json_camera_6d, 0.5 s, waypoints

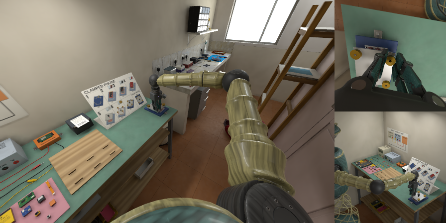R -83 -32 951, 0 78 62, -68 46 -57, 22. Base. Camera 634, 0 -78 -62
{"arm": {"position": [-0.083, -0.032, 0.951], "rotation": [0.729, 0.423, -0.537, -0.684, 0.456, -0.569], "gripper": 0.022}, "base": [0.000, 0.000, 0.000]}

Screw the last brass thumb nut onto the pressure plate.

{"arm": {"position": [-0.084, -0.025, 0.956], "rotation": [0.683, 0.452, -0.573, -0.730, 0.426, -0.534], "gripper": 0.013}, "base": [0.000, 0.000, 0.000]}
